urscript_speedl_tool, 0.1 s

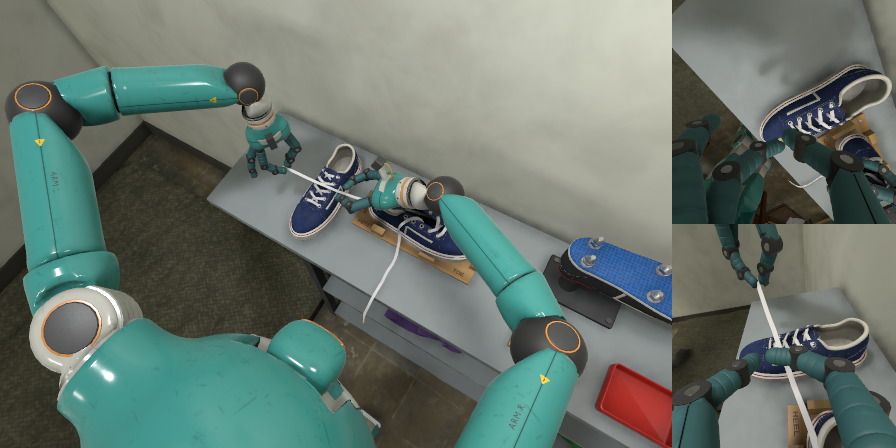R -52 767 449, -77 50 41, 53 13 84, 30, tips 0 -32 145, 12 -8 133, -12 37 146. L -195 739 502, 8 100 -5, 94 -6 35, 28, tips 0 7 144, 12 -72 147, -12 -6 145. Base. Camera 1693, -9 90 42, 99 10 0

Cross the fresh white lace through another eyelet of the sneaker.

speedl(in_tool([-0.046, 0.020, 0.038, -0.25, -0.01, 0.10]), a=5) # right
rq_move(195) # right
set_thumb([0.000, 0.000, 0.000]) # right
set_index([0.000, 0.000, 0.000]) # right
set_middle([0.000, 0.000, 0.000]) # right
speedl(in_tool([0.000, 0.000, 0.000, 0.00, 0.00, 0.00]), a=5) # left
rq_move(202) # left
set_thumb([0.000, 0.000, 0.000]) # left
set_index([0.000, 0.000, 0.000]) # left
set_middle([0.000, 0.000, 0.000]) # left
set_base([0.000, 0.000, 0.00])
